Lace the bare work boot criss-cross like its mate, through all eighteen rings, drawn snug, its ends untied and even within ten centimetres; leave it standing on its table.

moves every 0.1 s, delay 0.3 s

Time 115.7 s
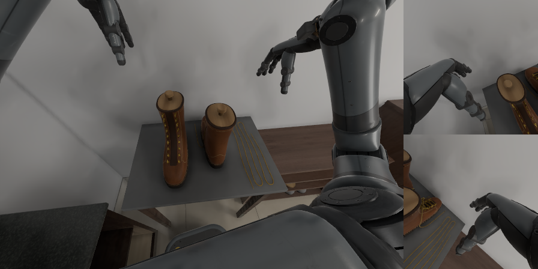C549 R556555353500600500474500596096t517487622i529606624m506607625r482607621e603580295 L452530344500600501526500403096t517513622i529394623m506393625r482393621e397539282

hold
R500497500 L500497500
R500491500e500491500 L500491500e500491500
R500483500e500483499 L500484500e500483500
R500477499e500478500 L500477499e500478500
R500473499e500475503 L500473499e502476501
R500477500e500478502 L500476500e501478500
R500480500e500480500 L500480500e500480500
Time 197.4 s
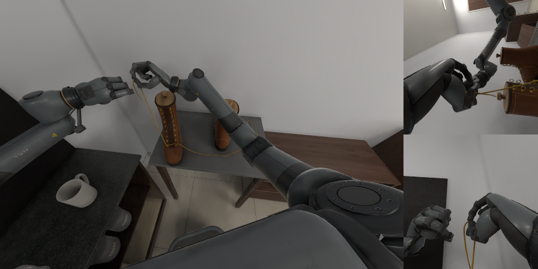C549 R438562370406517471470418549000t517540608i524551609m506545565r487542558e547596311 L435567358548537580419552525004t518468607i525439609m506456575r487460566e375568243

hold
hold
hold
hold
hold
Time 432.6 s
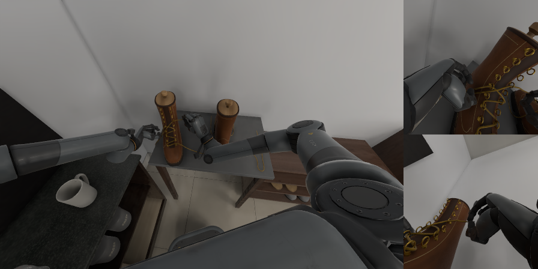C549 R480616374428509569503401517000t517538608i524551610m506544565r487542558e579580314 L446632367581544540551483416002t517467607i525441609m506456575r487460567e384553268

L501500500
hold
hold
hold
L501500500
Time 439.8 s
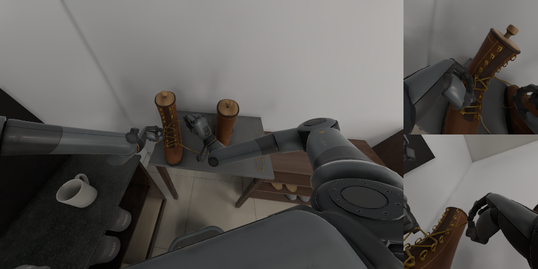C549 R484609366428509568501401514000t517538608i524551610m506544565r487542558e585577312 L454624358580545540552481417000t517461608i524450609m506456565r487458558e392533275

R507461483513497492500
R505460488515496491500
R503461493516496491500
R501463499516496491500
R499465504516496490500e507473494 Le500500500
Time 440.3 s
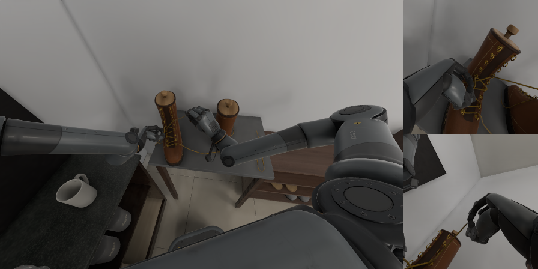C549 R488590354426506567487401494000t517538608i524551610m506544565r487542558e597562308 L454624358580545540552481417000t517461608i524450609m506456565r487458558e391533275

R498467507516496490500
R497469511516496490500
R496472514515496490500
R495473517515496490500
R494475519515497490500
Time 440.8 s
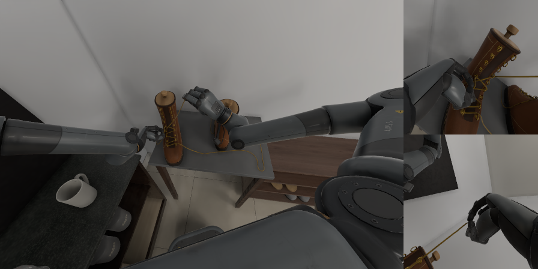C549 R487570355421501562471411464000t517538608i524551610m506544565r487542558e603548303 L454624358580545540552481417000t517461608i524450609m506456565r487458558e391533275

R493476521516497490500
R493477522515496491500
R494475522514497491500
R494472519512498492500e490487507
R497465511508498494500e494483502
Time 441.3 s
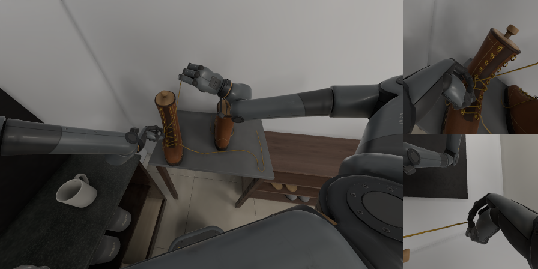C549 R484556365417500556459433439000t517538608i524551610m506544565r487542558e601541304 L454624358580545540552481417000t517461608i524450609m506456565r487458558e391533275

R500458504505499496500e498482497
R502452500503500497500
R503450497501500498500
R503450496501500498500
R503450497
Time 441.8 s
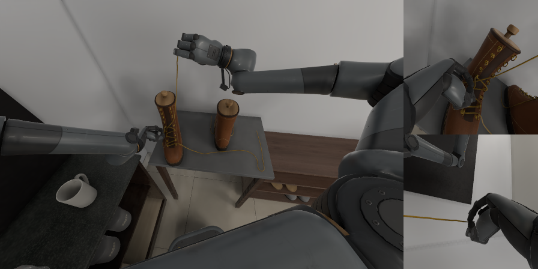C549 R482537372415501553454449427000t517538608i524551610m506544565r487542558e598534306 L454624358580545540552481417000t517461608i524450609m506456565r487458558e391533275

R503450497501500499500e499483494
R503449496501500498500
R503449496
R503451497500500498500
R502458498
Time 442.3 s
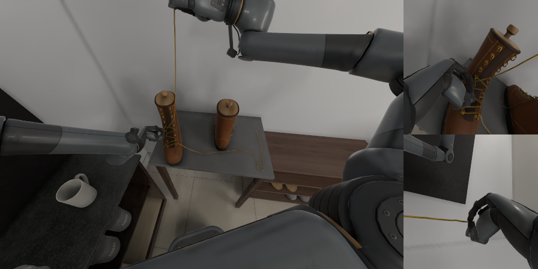C549 R484509370415503553453452426000t517538608i524551610m506544565r487542558e598525303 L454624358580545540552481417000t517461608i524450609m506456565r487458558e391533275

R501467498501500499500
R501481498
R501491499
R501497500
hold
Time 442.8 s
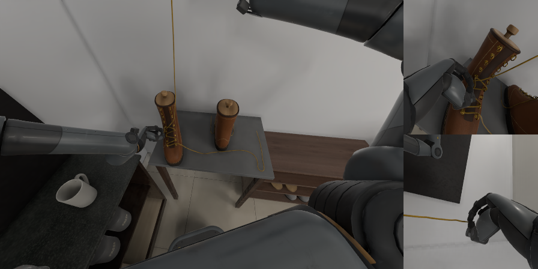C549 R485487369415506552451454426000t517538608i524551610m506544565r487542558e595518302 L454624358580545540552481417000t517461608i524450609m506456565r487458558e391533275

R500500500
hold
hold
hold
R500499500
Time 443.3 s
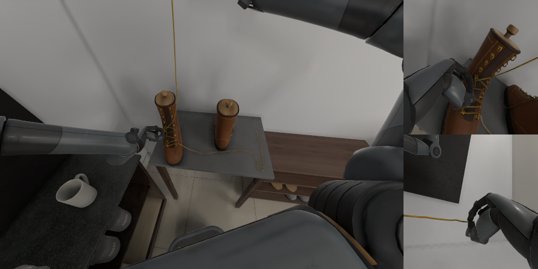C549 R485486368415505552451454425000t517538608i524551610m506544565r487542558e595518302 L454624358580545540552481417000t517461608i524450609m506456565r487458558e391533275

R500497500
R500496500
R500496499
R499497499
R499496499
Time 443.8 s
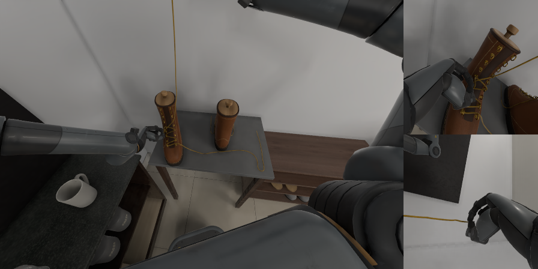C549 R485485369415505552451454425000t517538608i524551610m506544565r487542558e595518302 L454624358580545540552481417000t517461608i524450609m506456565r487458558e391533275

R500496499
R500496499
R500496500
R500496500e498495498
R500496499
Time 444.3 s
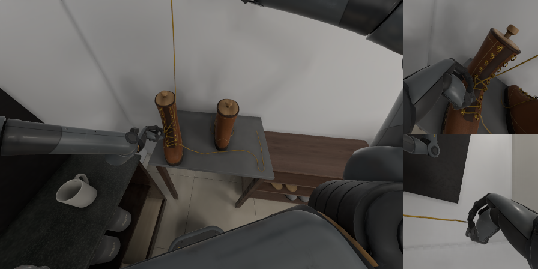C549 R485483368415505552451454425000t517538608i524551610m506544565r487542558e594517302 L454624358580545540552481417000t517461608i524450609m506456565r487458558e391533275

R500496499500500499500
R500496500
R499496500
R499496499
R500496499
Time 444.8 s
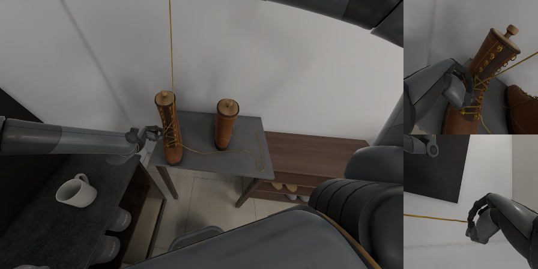C549 R485481368415506552451455425000t517538608i524551610m506544565r487542558e593515302 L454624358580545540552481417000t517461608i524450609m506456565r487458558e391533275

R500496499
R500496499
R500500500
hold
hold
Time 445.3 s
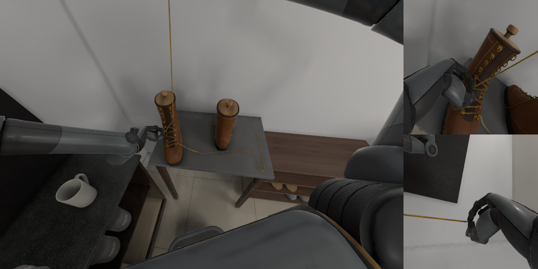C549 R484479368415506552451455425000t517538608i524551610m506544565r487542558e593514302 L454624358580545540552481417000t517461608i524450609m506456565r487458558e391533275

hold
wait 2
R500498498500499500500 L501498500
R500496497 L502495501e505493503
R499494497499499500500 L504491502e510487506
R499493497499499500500 L506489503e514483508
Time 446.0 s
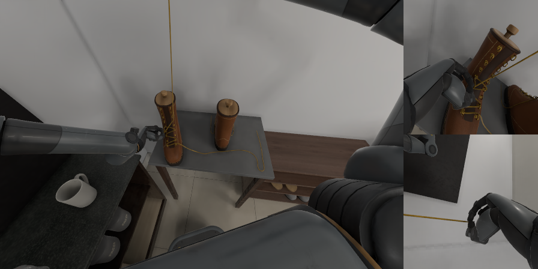C549 R485479368415506552451455425000t517538608i524551610m506544565r487542558e593514302 L454624358580545540552481417000t517461608i524450609m506456565r487458558e391533275

R500491498500499500500 L506488505e519480510
R500491499 L506488507e520480510
R500493500 L505490507t501498498i500501498m500500502r500500502e518484508
R500495500 L504492506t501503499i501495499m500500506r500501505e514488506
L503494504t501506500i501490500m500500506r500502507e510492504
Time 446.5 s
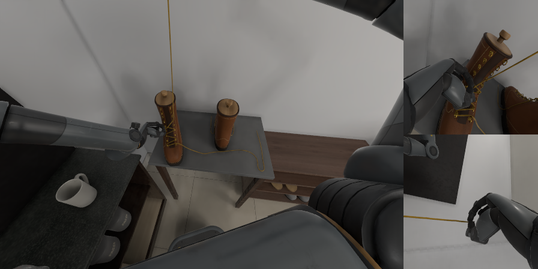C549 R484476367414506550453454425000t517538608i524551610m506544565r487542558e592513302 L456618360580545540552481417000t517461608i524450609m506456565r487458558e397525278

L501495502t500507500i501490500m500500506r500501507
R500498499 L497497497i501494500m500500505
R500495500 L494495492i500497500r500500502
R499489500 L489493486
R500483499 L485492481
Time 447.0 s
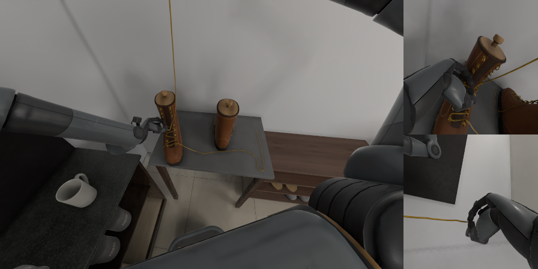C549 R484474367414506550453454425000t517538608i524551610m506544565r487542558e591512302 L458615362580545539552481416002t517467608i525441609m506456572r487460566e404519281

R500479499500500499500 L483493479t500499500
R499479499 L483494480
R500483500 L488496485
R500490501 L493498491
R501495501
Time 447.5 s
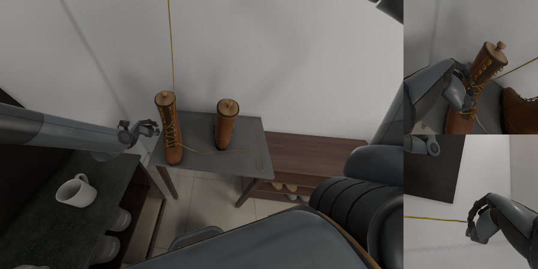C549 R484466367414507550452455425000t517538608i524551610m506544565r487542558e588510303 L451612353580545540552482417004t517468607i525439609m506456575r487460567e397516273

R501498500
hold
L500500499
hold
hold
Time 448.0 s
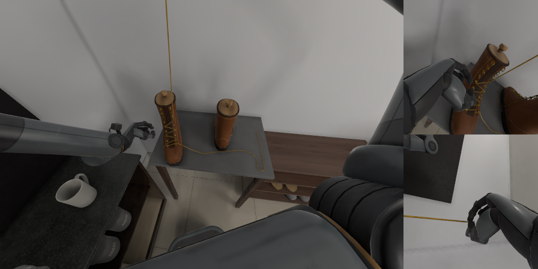C549 R484462367414507550452455425000t517538608i524551610m506544565r487542558e585508303 L448611350580545540552481417003t517467607i525439609m506456575r487460567e393515268

hold
hold
R504507501 L502497501501502500500
R507516502500500499500 L504494503502505499500
R513529505499500498500 L507489506504509498500
R517540507499500497500e518512494 L509486507506512497500
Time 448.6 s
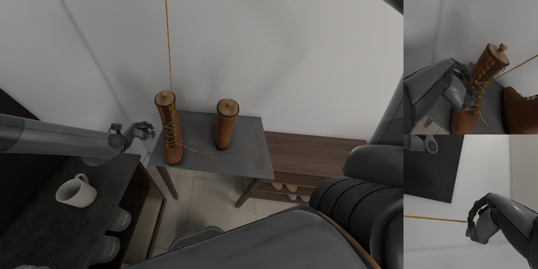C549 R484462367414507550452455425000t517538608i524551610m506544565r487542558e586508303 L448611350580545539551481416003t517467607i525439609m506456575r487460567e393515268

R520546509e519513492 L510483508508512495500
R519548508500499497500 L511483508510511494500
R513551506 L511482508511509493500e487525494
R506551505499500497500 L511482508511507492500
R497551502499500497500 L512483507511504491500
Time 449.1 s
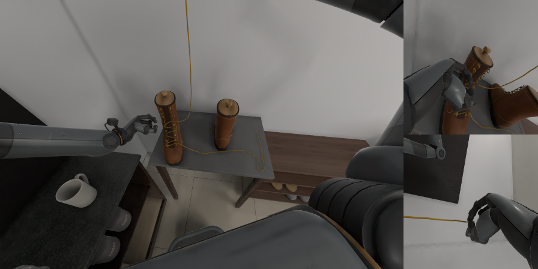C549 R493482370414510551451455425000t517538608i524551610m506544565r487542558e594514300 L453603353589537528534489407003t517467607i525439609m506456575r487460567e386522263

R490552500499500497500 L512483506512502490500
R487552499499500497500 L512483507513499490500
R486552499500499497500e499507505 L512483507513496489500
R486551499500499497500 L513483506512493490500
R486548498499500497500 L514483505511491491500
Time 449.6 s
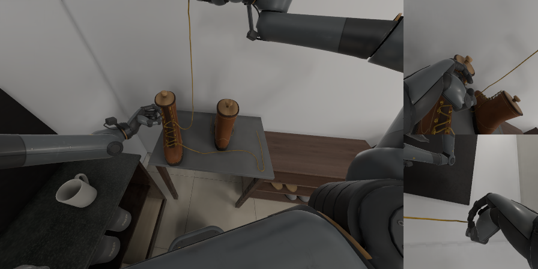C549 R493510372415515550449457426000t517538608i524551610m506544565r487542558e599521299 L460593357595517525525505403003t517467607i525439609m506456575r487460567e382533263

R487543498 L514483505510488491500
R489535498500500498500 L513485505509486492500e511508517
R489529498 L513485504509485494500e513506518
R490524498 L513485504507484495500
R492520498 L512485504506483495500
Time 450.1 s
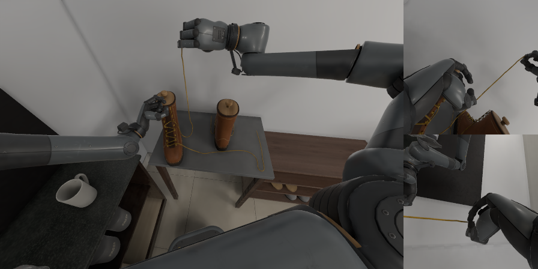C549 R485536371415519550447458426000t517538608i524551610m506544565r487542558e598527303 L466583361590493542543519411003t517467607i525439609m506456575r487460567e385539269

R493516498e496502505 L511487503505483496500
R496511499 L509490502503487497500
R498505500 L507493502501491498500
L504496501501495499500
L501498500501498500500
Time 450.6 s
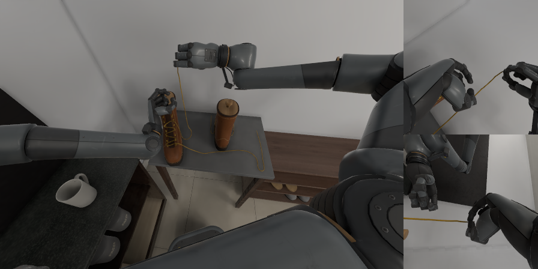C549 R480548370415520550447459426000t517538608i524551610m506544565r487542558e596531306 L472575363573480566569523431003t517467607i525439609m506456575r487460567e393543278

hold
hold
L500500500
hold
hold
